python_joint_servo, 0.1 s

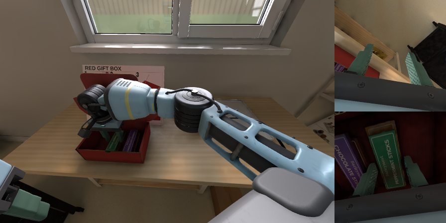R joints 123 -4 -91 53 -90 89 -95, 603 45 37, -1 0 -100, 47 88 -1, 50. L joints 150 46 -86 132 -62 94 -93, 349 169 201, 0 0 -100, 0 100 0, 60. Torso joints 287. Base. Head -25 39. Camera 227 -36 439, 70 -33 -63, -42 -91 0
right.servo_j([2.151, -0.077, -1.592, 0.923, -1.575, 1.548, -1.651])
right.gripper.move(0.050)
left.servo_j([2.624, 0.811, -1.508, 2.309, -1.079, 1.643, -1.615])
left.gripper.move(0.060)
torso.move(0.287)
base.move(0.000, 0.000, 0.000)
head.move(-0.437, 0.682)

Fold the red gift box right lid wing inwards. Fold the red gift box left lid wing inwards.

right.servo_j([2.168, -0.075, -1.583, 0.926, -1.566, 1.564, -1.649])
